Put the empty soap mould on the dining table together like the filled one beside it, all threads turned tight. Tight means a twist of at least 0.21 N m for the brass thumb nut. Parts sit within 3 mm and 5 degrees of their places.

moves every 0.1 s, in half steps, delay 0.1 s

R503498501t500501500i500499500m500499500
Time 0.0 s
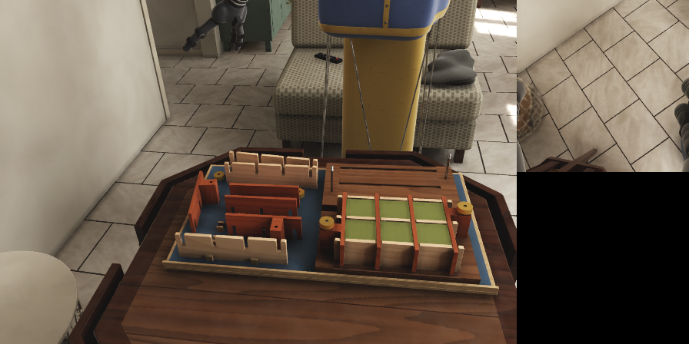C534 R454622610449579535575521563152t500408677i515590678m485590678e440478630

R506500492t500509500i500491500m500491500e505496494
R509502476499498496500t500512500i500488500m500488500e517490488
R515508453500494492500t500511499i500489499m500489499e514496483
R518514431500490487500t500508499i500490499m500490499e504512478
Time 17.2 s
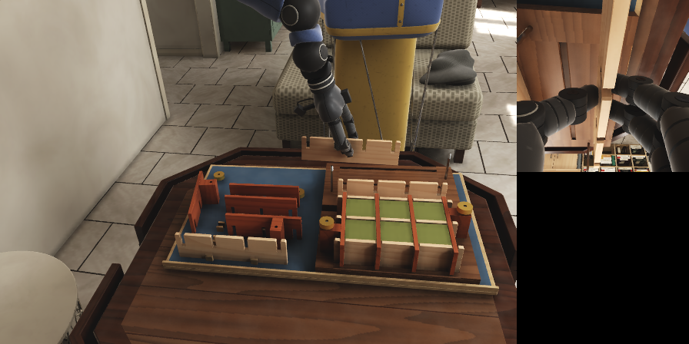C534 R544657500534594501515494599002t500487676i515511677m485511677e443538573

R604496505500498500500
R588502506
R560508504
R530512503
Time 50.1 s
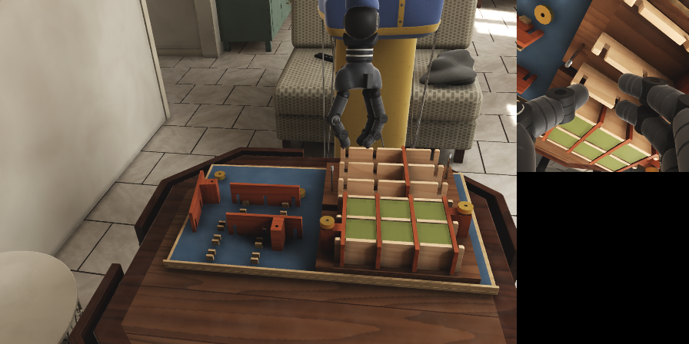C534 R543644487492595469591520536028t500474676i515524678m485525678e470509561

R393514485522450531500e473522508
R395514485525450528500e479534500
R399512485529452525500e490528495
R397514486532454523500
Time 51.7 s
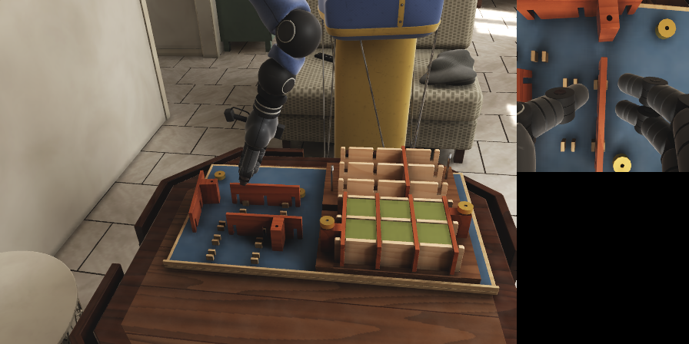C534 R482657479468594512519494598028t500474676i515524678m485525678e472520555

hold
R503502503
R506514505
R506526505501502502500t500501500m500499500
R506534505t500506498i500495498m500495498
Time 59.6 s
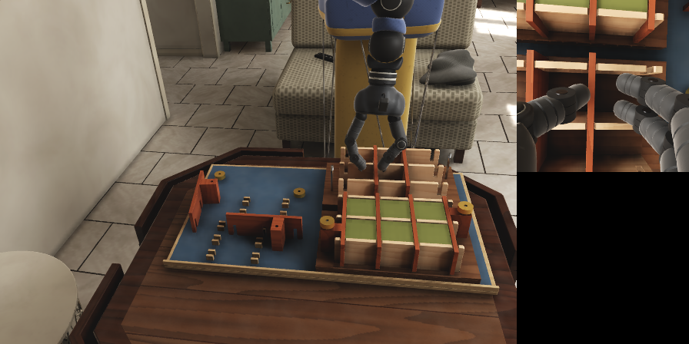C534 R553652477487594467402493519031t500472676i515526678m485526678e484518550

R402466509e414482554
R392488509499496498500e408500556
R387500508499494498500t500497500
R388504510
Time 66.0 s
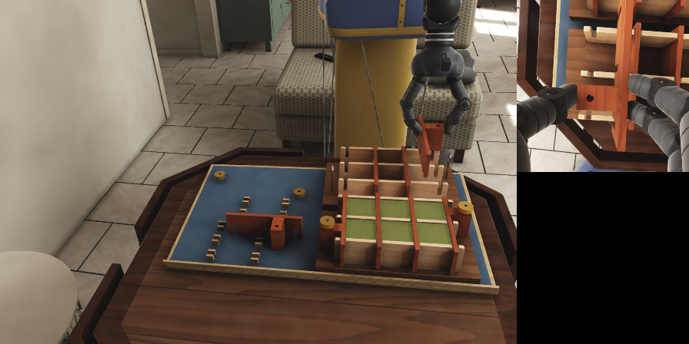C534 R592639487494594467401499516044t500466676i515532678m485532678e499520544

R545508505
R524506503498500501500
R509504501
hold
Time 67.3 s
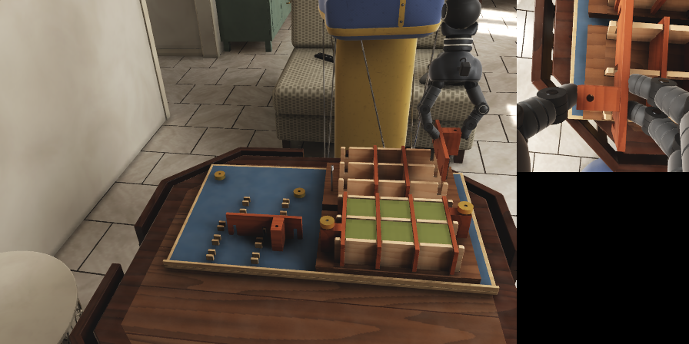C534 R600643487493593465401498517044t500466676i515532678m485532678e512517541

R503506501
R503504501
hold
hold
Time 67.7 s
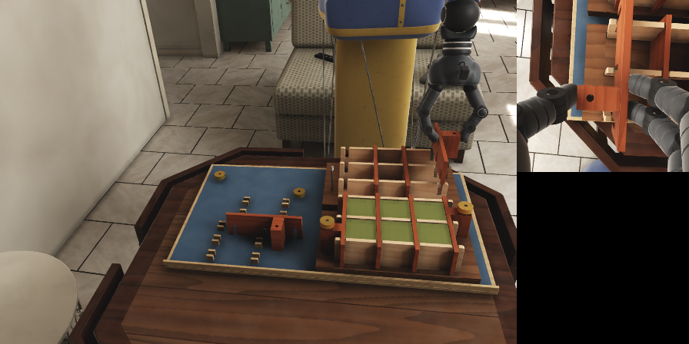C534 R600644487493593465401499517044t500466676i515532678m485532678e512518541

hold
R501504504
R501514504
R501522502
R503522501499500503500
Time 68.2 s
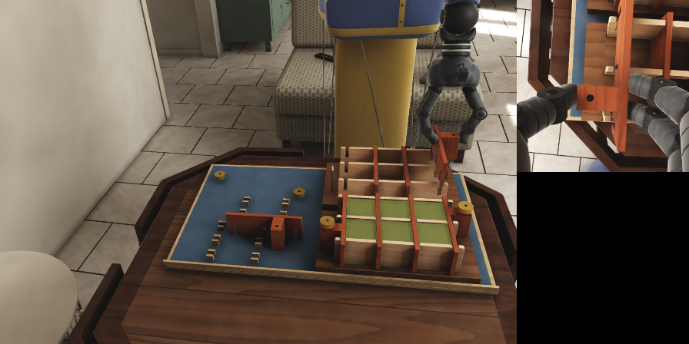C534 R600646487493593465401499517044t500466676i515532678m485532678e512519540

R503522501
R503524501
R501522502
R501518502
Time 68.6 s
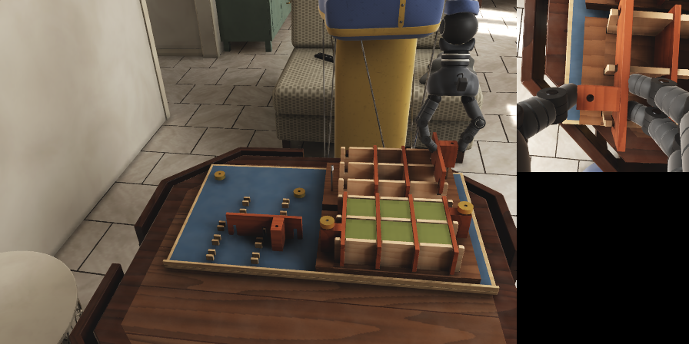C534 R600652487492593465401498517044t500466676i515532678m485532678e513523539

R501518502
R503520501
R503522501
R501522502
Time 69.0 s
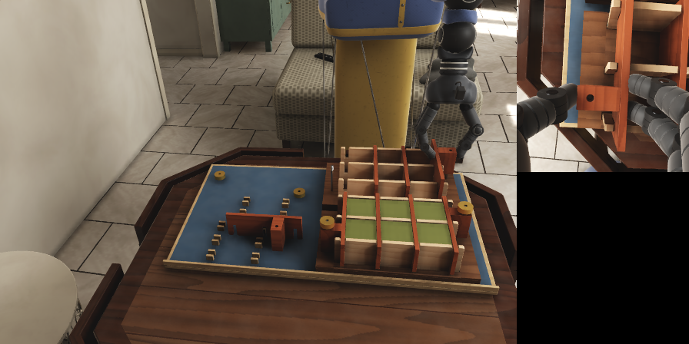C534 R600657487492593465401498517044t500466676i515532678m485532678e514526538

R501520502
R503514501
R503506501
R503502503
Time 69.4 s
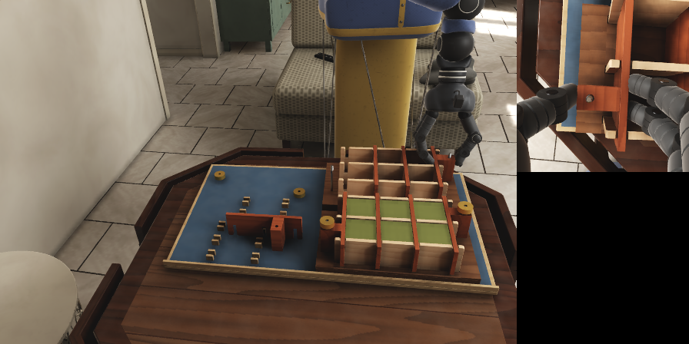C534 R600661487492593465401498517044t500466676i515532678m485532678e514529537

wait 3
R501498502t500512497i500489498m500490498
Rt500499500i500499500m500499500
Rt500499500i500501500m500501500
R503498501t500498500i500503500m500503500
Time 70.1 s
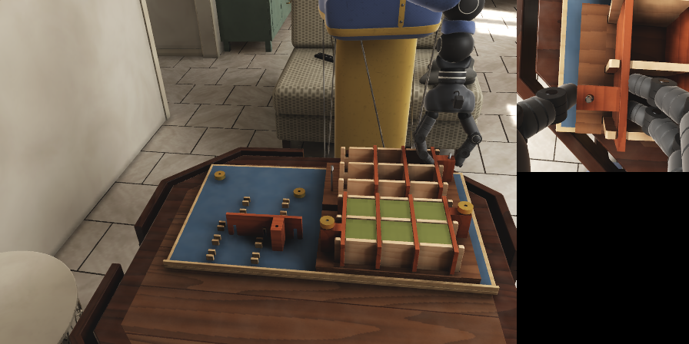C534 R600662487492593465401498517045t500465676i515533678m485533678e514530537

Rt500497500i500504500m500504500
Rt500495500i500506500m500506500
hold
Ri500503500m500503500
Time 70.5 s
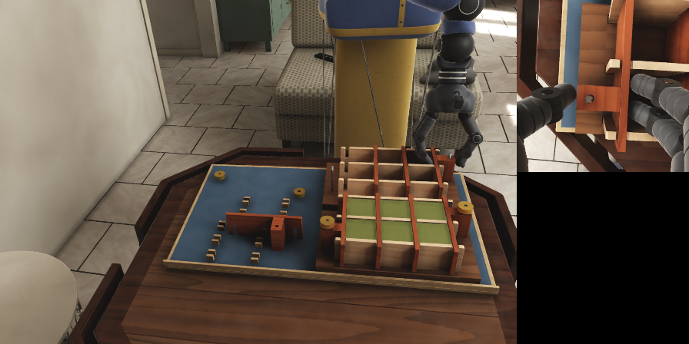C534 R600662487492593465401498517054t500461676i515537678m485537678e514530537

R501494502
R501480502
R498460501499502498500t500496500i500504500m500504500
R486434494500510494500t500495500i500505500m500505500e473462515
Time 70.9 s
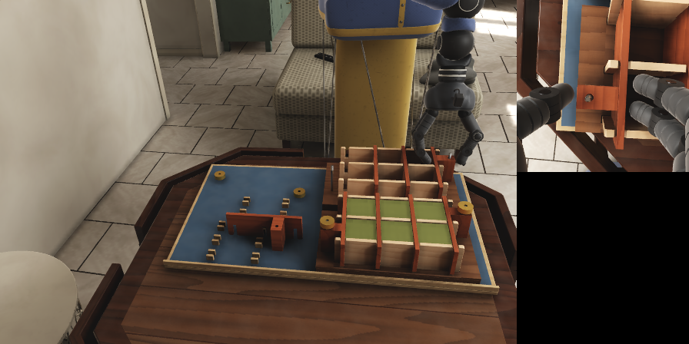C534 R600659487492593465401498517059t500459676i515540678m485540678e514529538

R469418487499518490500i500504500e452458521
R444424475500524485500
R420446466500532481500
R403472457502538479500
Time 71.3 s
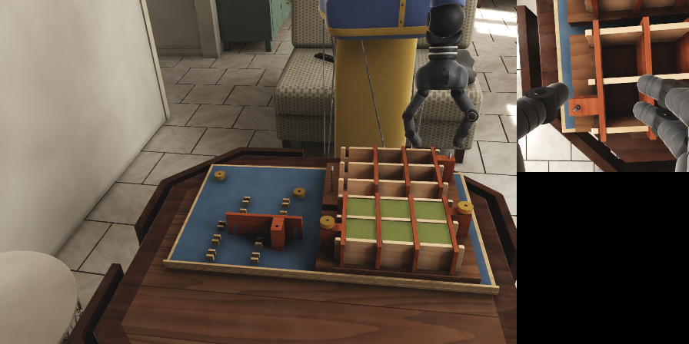C534 R590644483495594465405507532067t500454676i515544678m485544678e503520542

R398494454503540476500
R398506454505540475500e397536534
R398510456505542475500
R398510456507544475500
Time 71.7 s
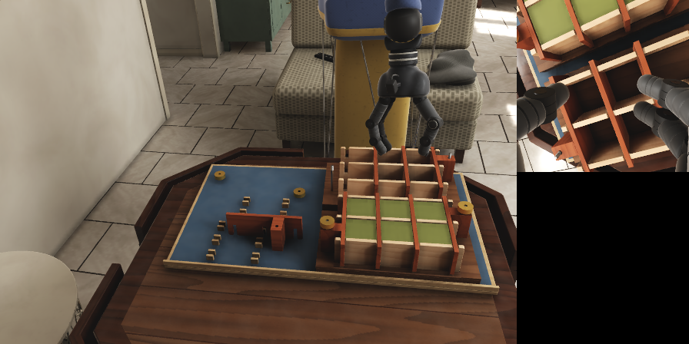C534 R568643473502595469422521558068t500454676i515544678m485544678e481525549

R398512456511546474500
R396512455513546473500
R397512452514546472500
R395512453517546474500e451542526
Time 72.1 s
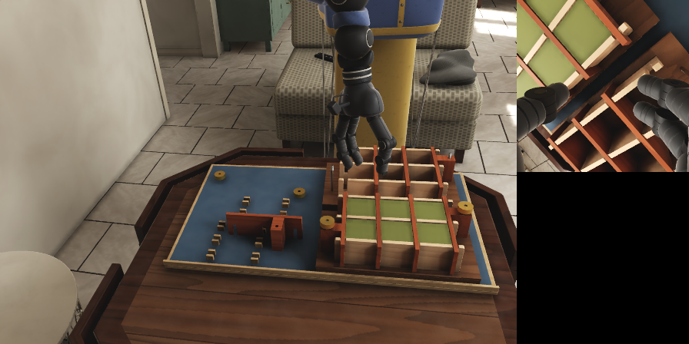C534 R546646464511596475451528583068t500454676i515544678m485544678e463535557

R398510454518544476500
R398510456518542478500
R398512456521542479500
R395512453523540480500
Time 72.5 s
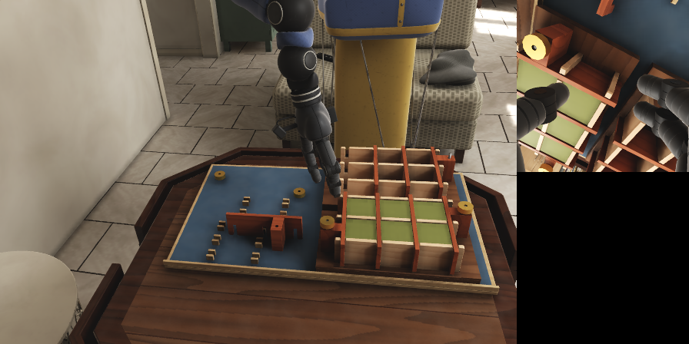C534 R527649455521596482481522596068t500454676i515544678m485544678e454543562

R400514456522536483500
R410516461519530486500
R425516469516524491500
R454514479511514495500
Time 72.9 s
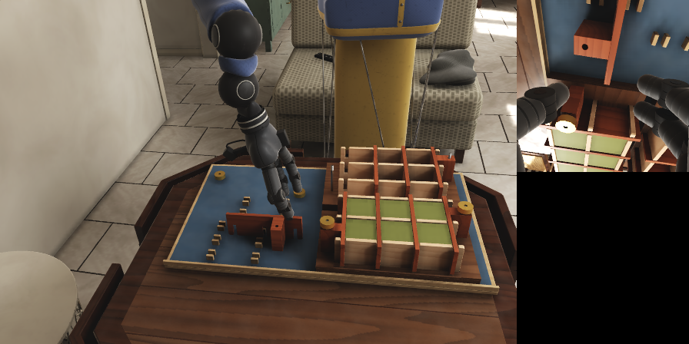C534 R505653445531595491510506599068t500454676i515544678m485544678e457549560

R478512490504506499500
R495504497501502502500
hold
R503496503
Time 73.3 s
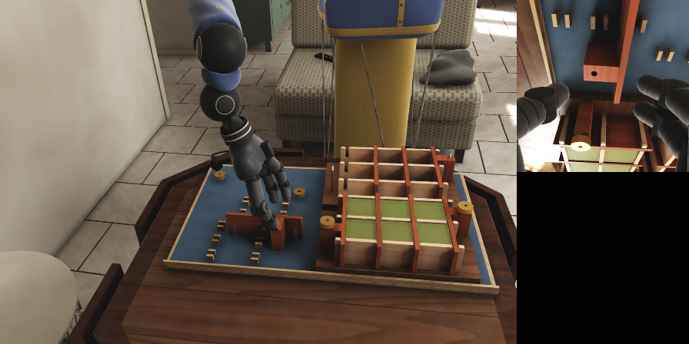C534 R498656442533594494517500599068t500454676i515544678m485544678e461552556

hold
hold
hold
R503508503
R503522503t500503500i500497500m500497500
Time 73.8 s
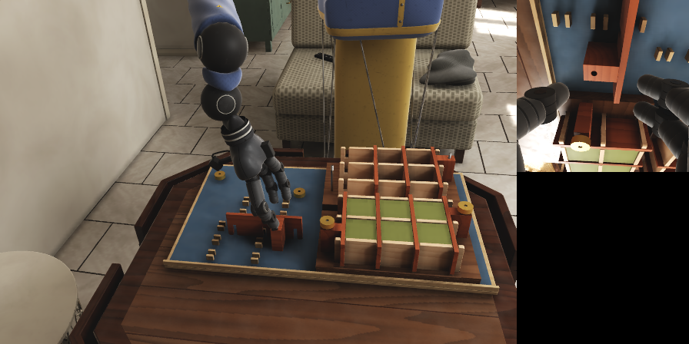C534 R498656442533594494517500599068t500454676i515544678m485544678e461552556

R503536503501500497500t500504500
R503540501t500503500i500497500m500497500
R503532501t500503500i500498500m500498500
R503520503t500509499i500492499m500493499
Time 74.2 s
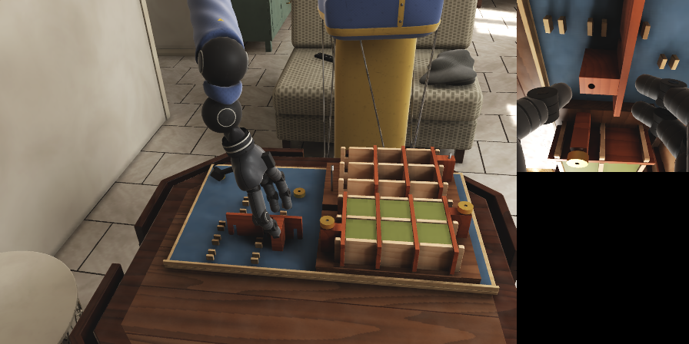C534 R498663442534594495517499599062t500457676i515542678m485542678e462556555

R504510505t500505500i500495500m500495500
R503504503t500504500i500495500m500495500
Rt500504501i500496501m500496501
Ri500495500m500495500
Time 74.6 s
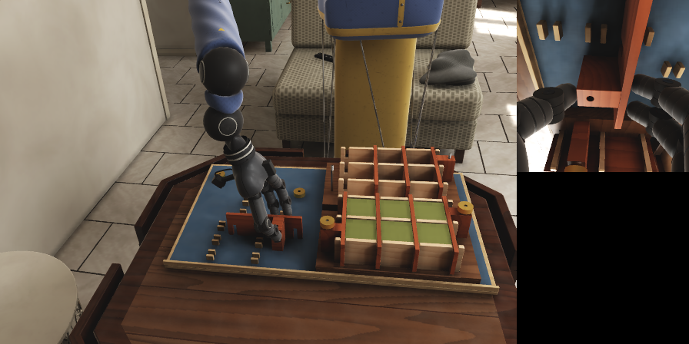C534 R498667443534594495517499599051t500463676i515536678m485537678e463559555

Rt500499500i500495500m500495500
Rt500506499i500495499m500496499
R503494501t500516495i500489497m500490497
R503480501t500526492i500483495m500484495
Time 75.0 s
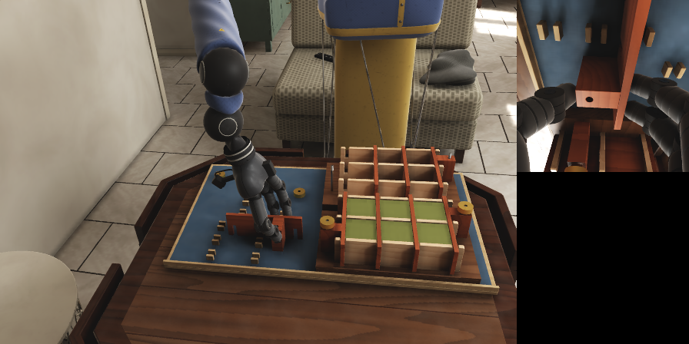C534 R498667442534594495517499599047t500464677i515533678m485533678e463559555

R504462505500502500500t500525492i500482495m500482495
R510436512501514504500t500525492i500481494m500481495
R519418521504526505500e474462518
R534418535506544506500e463468528
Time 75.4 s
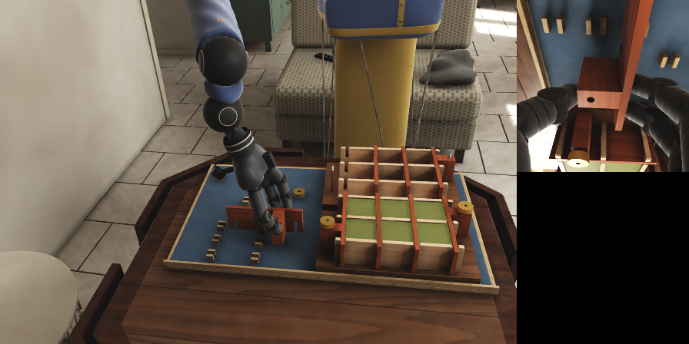C534 R499660443533594494521499598044t500467676i515533678m485533678e460555557

R546432546507558508500e456480535
R552454553507562508500e461492531
R557466556504566507500
R557472556502566506500
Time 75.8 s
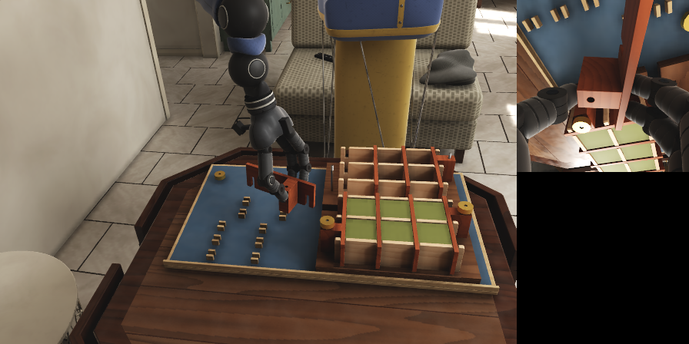C534 R507646452523596486556498583044t500467676i515533678m485533678e450549565

R555478556501566504500
R555476554498566501500
R557476556496566499500
R558474559496564499500e508494493
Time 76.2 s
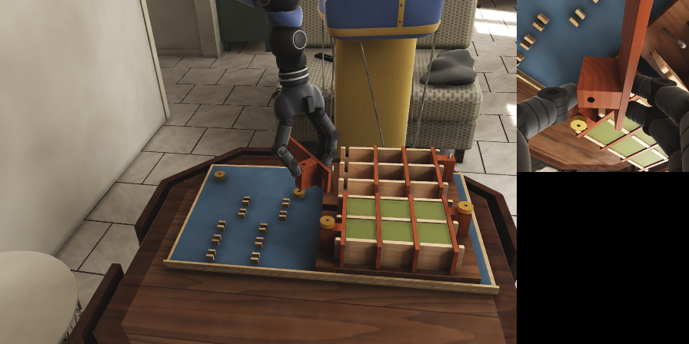C534 R518641463510597477589501546044t500467676i515533678m485533678e445550569

R561476561493564498500e513484490
R563484560491562497500e521470485
R558496559492554496500e526452483
R540508542495534497500e523458487
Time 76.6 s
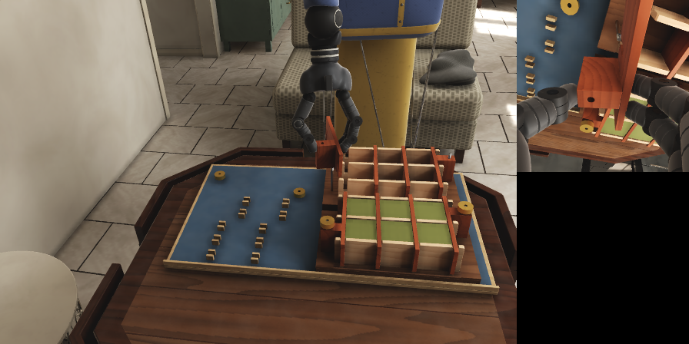C534 R530637475498595468600502500044t500467676i515533678m485533678e447546567

R519518521497516499500e514482491
R507514508e505498496
hold
R503496501502500499500
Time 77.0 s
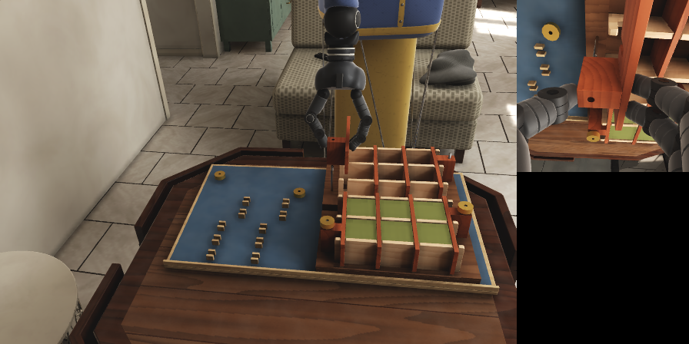C534 R535640481494594466599500483044t500467676i515533678m485533678e451539565

R503496501
hold
R501500502502500499500e497496503
R500504500503500497500e499492503
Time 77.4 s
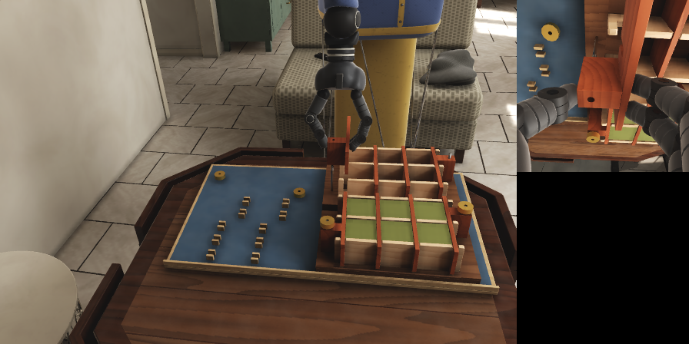C534 R535640480494594467599500483044t500467676i515533678m485533678e452539565

R500506500e501488502
R501504502502500499500e506488498
R501504504e502496499
R503504501
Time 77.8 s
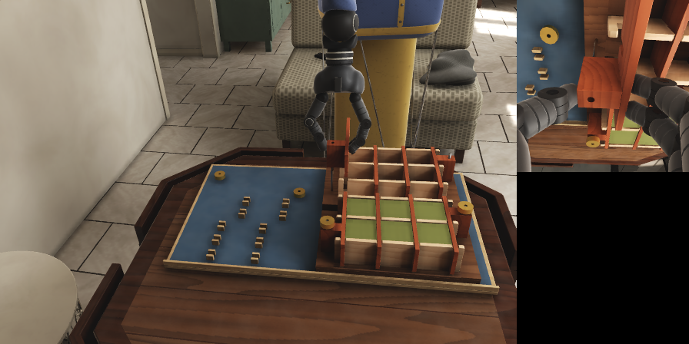C534 R535642480495595469599499483044t500467676i515533678m485533678e452536565

R503506501
R503506501
hold
R503500503
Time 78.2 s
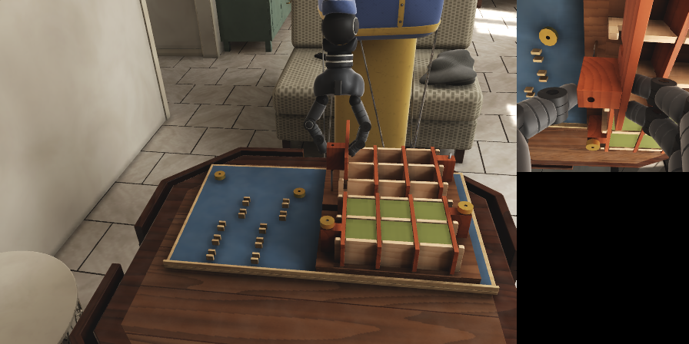C534 R535644480495595469599499483044t500467676i515533678m485533678e452536565

hold
hold
R503504501
R503512501
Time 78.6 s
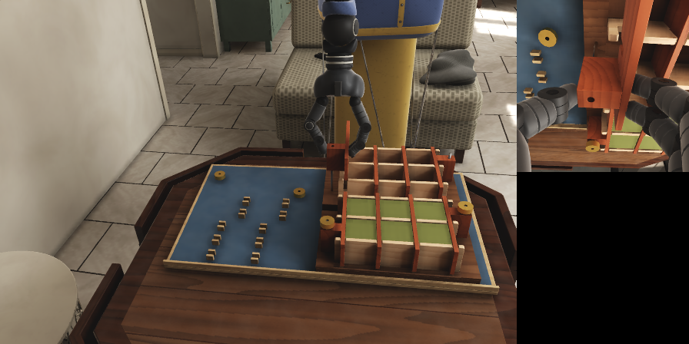C534 R535644480495595469599499483044t500467676i515533678m485533678e452537565

R501518502
R501520504
R501524504498500501500
R503526501
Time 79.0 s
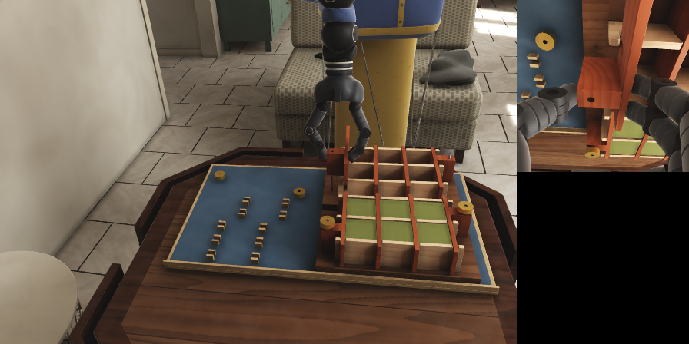C534 R535648480495595469599499483044t500467676i515533678m485533678e452539564

R503520501
R503516501
R503516501
R503520503e501510497
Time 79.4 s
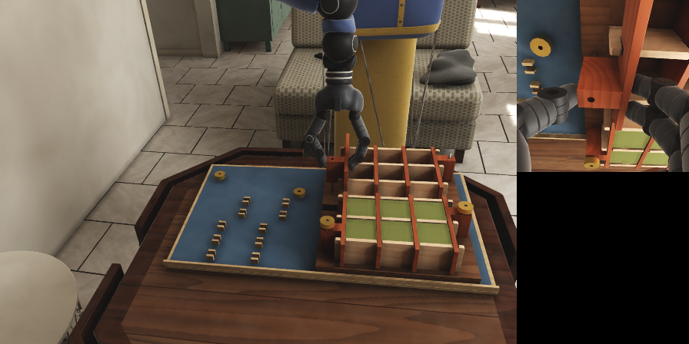C534 R535654480495595468599499483044t500467676i515533678m485533678e452543564

R503522503
R501522502
R501518502
R503512501
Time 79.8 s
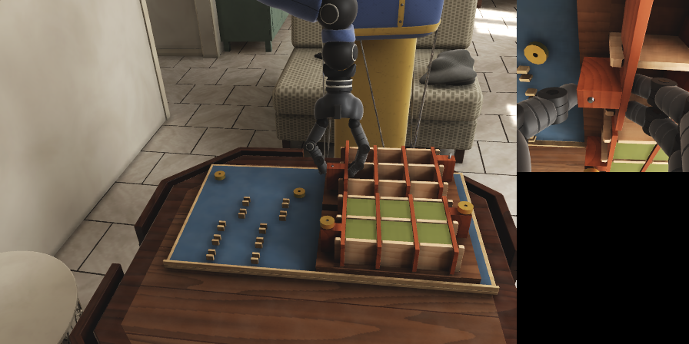C534 R535659481495595468599499483044t500467676i515533678m485533678e453545563

R503506501
R503502501
R501500502
hold
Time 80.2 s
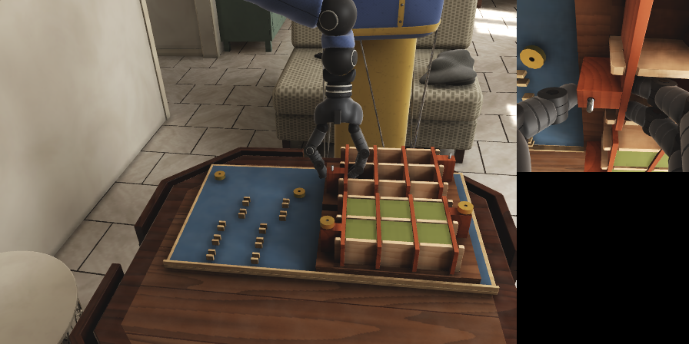C534 R535662480495595468599499483044t500467676i515533678m485533678e453546563

hold
R503498501
Rt500519495i500485496m500486497
R503496501t500506499i500495499m500495499
R501494502t500499500i500501500m500501500
Rt500498500i500502500m500502500
R503496501t500497500i500503500m500503500
Rt500496500i500504500m500504500
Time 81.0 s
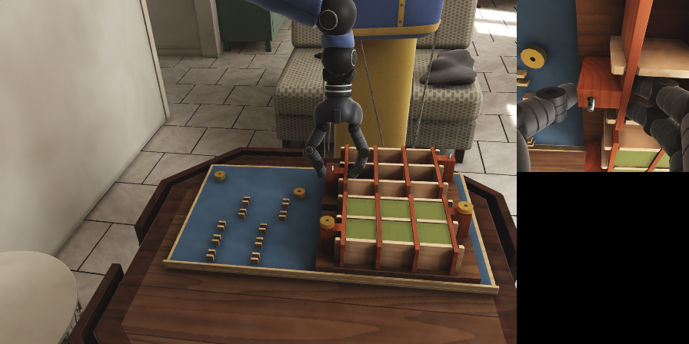C534 R535661480495595468599499483047t500465677i515534678m485535678e453546563

Rt500495500i500505500m500505500
Rm500503500
R503494501
R501478502
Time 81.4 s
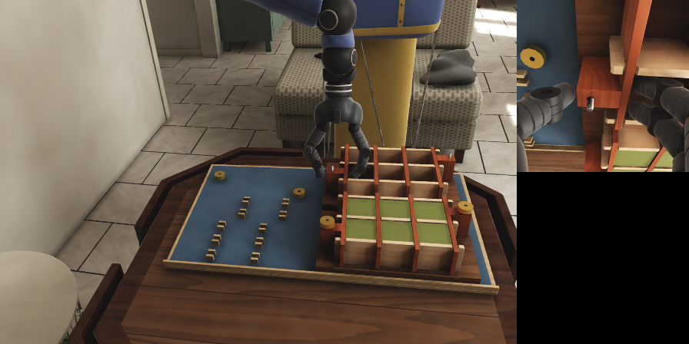C534 R535661480495595468599499483057t500459676i515539678m485539678e453546563

R501460502501498502500t500504500i500495500m500496500
R493440504506482506500t500511500i500489500m500489500
R483432505512462511500t500506499i500495499m500496499
R466444504515442514500t500502500i500498500m500498500e487454519
